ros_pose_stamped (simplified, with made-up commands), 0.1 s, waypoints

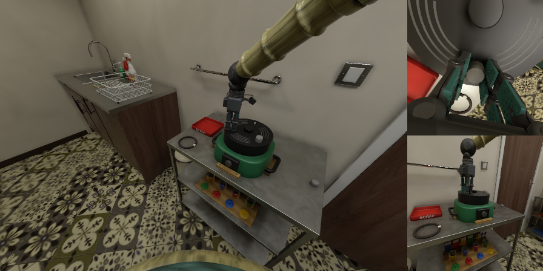R 701 -43 179, 0 1 -100, -98 19 0, 26. Camera 136 14 529, 79 11 -60, 14 -99 0
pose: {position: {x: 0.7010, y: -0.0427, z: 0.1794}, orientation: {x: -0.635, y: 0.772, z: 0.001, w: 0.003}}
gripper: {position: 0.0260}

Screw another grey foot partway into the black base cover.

pose: {position: {x: 0.7013, y: -0.0433, z: 0.1788}, orientation: {x: -0.453, y: 0.891, z: 0.003, w: -0.001}}
gripper: {position: 0.0002}
